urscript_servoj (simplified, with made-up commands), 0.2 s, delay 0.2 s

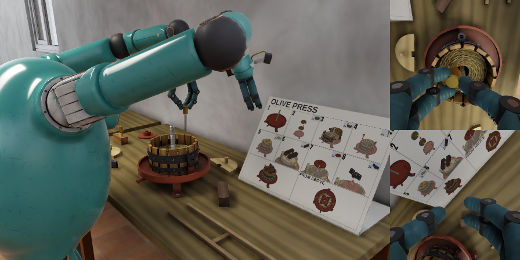R joints 109 85 -80 111 -88 80 7, 500 -299 1123, 40 -4 -92, -68 -69 -26, 22, tips 0 -20 145, 12 19 147, -12 18 146. L joints 111 28 -68 86 -79 98 -102, 418 -61 1089, 4 0 -100, -99 10 -4, 5, tips 0 12 144, 12 -14 146, -12 -6 145. Torso joints 478. Base. Camera -212 -948 1338, 58 76 -30, 79 -61 -3
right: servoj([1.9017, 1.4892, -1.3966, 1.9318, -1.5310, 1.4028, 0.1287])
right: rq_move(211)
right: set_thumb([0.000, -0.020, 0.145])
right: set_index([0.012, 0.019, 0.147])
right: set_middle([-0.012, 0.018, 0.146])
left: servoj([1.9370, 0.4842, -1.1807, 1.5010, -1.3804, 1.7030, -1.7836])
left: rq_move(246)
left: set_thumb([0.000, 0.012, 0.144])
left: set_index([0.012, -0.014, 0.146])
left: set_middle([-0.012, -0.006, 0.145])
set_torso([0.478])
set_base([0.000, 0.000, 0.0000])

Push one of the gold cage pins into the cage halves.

right: servoj([1.9020, 1.4893, -1.3963, 1.9327, -1.5308, 1.4028, 0.1294])
right: set_thumb([0.000, -0.021, 0.145])
left: servoj([1.8827, 0.3661, -1.2278, 1.4864, -1.4637, 1.6194, -1.9067])
left: rq_move(255)
left: set_thumb([0.000, -0.004, 0.136])
left: set_index([0.012, 0.004, 0.138])
left: set_middle([-0.012, 0.001, 0.142])
set_base([0.000, 0.000, -0.0001])
